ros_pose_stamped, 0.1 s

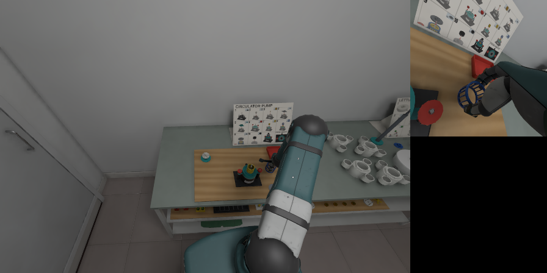R 522 -347 848, 0 0 -100, 78 -62 0, 50, tips 15 12 124, 24 77 125, 6 77 125. Camera 18 158 1739, 67 -12 -73, -18 -98 0
pose: {position: {x: 0.5223, y: -0.3467, z: 0.8483}, orientation: {x: -0.901, y: -0.434, z: 0.000, w: 0.002}}
gripper: {position: 0.0501}
thumb: {thumb_x: 0.0154, thumb_y: 0.0120, thumb_z: 0.1245}
index: {index_x: 0.0237, index_y: 0.0772, index_z: 0.1251}
middle: {middle_x: 0.0065, middle_y: 0.0771, middle_z: 0.1254}

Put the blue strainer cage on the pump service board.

pose: {position: {x: 0.5223, y: -0.3467, z: 0.8322}, orientation: {x: -0.900, y: -0.435, z: -0.001, w: 0.002}}
gripper: {position: 0.0356}
thumb: {thumb_x: 0.0160, thumb_y: 0.0225, thumb_z: 0.1236}
index: {index_x: 0.0230, index_y: 0.0719, index_z: 0.1244}
middle: {middle_x: 0.0064, middle_y: 0.0710, middle_z: 0.1243}
